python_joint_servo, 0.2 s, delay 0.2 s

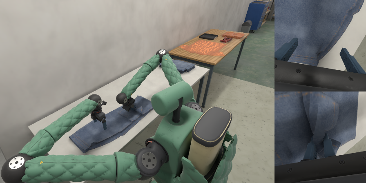R joints 121 32 -119 130 -77 100 -91, 543 -163 53, -1 -57 -82, 0 -82 57, 16. L joints 117 54 -101 132 108 -88 -14, 545 183 129, 0 0 -100, -100 0 0, 104. Torso joints 450. Base. Camera -236 599 955, 57 -60 -56, -74 -67 -5
right.servo_j([2.115, 0.557, -2.082, 2.273, -1.344, 1.745, -1.595])
right.gripper.move(0.016)
left.servo_j([2.040, 0.941, -1.765, 2.309, 1.886, -1.532, -0.238])
left.gripper.move(0.104)
torso.move(0.450)
base.move(0.000, 0.000, 0.000)

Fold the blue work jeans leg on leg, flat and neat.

right.servo_j([2.115, 0.558, -2.073, 2.271, -1.336, 1.742, -1.597])
right.gripper.move(0.027)
